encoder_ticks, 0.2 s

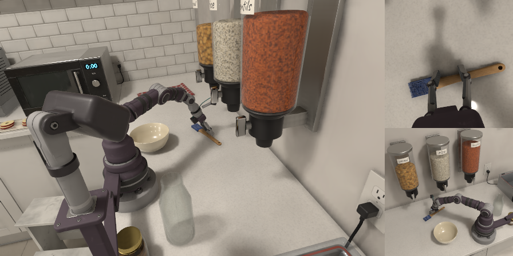R joints -40 77 21 47 34 26 0, 333 270 18, 41 13 -90, 29 -96 0, 41. Camera 120 -591 542, 14 86 -50, 97 -21 -8
1597,2930,2292,2581,2437,2339,2043,41

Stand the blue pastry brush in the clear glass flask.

1619,2876,2328,2680,2456,2363,2055,40
